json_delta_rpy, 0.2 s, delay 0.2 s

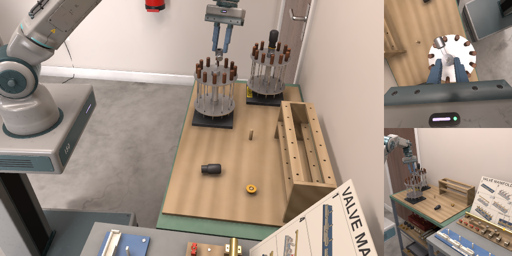R 597 212 270, -11 -33 -94, -95 32 0, 23. Camera 554 -733 691, -4 79 -61, 100 5 0

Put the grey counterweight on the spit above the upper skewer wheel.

{"arm": {"position": {"x": -0.5, "y": 1.9, "z": -5.7}, "rotation": {"roll": 0.0, "pitch": 0.1, "yaw": -0.7}, "grip": 0.00}}
